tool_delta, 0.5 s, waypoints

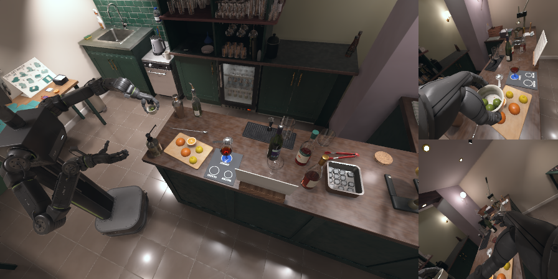R -510 698 544, 50 10 86, 86 0 -51, 81, tips 13 -23 96, 17 101 97, 3 102 98, -11 102 95, -23 96 79. L -413 755 837, 16 91 -38, -91 -1 -41, 46, tips 13 -10 104, 20 -69 105, 5 -69 105, -9 -36 47, -18 -35 43. Base. Camera 1141, -8 79 61, 99 10 0

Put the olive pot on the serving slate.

R499502497500500500500t500499500i500501500m500501500r500499500l499502497 L503501501500500500485t502487499i500507499m500506499r500500500l500500500 B527435545
